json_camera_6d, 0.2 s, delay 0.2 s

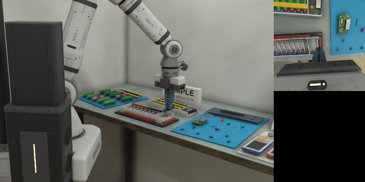R 125 58 1264, -1 97 25, 78 17 -61, 1. Camera 1257, 1 -97 -25
{"arm": {"position": [0.125, 0.058, 1.264], "rotation": [0.630, -0.186, 0.754, 0.776, 0.165, -0.608], "gripper": 0.001}}

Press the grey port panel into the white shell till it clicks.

{"arm": {"position": [0.121, 0.062, 1.267], "rotation": [0.657, -0.172, 0.734, 0.754, 0.173, -0.634], "gripper": 0.000}}
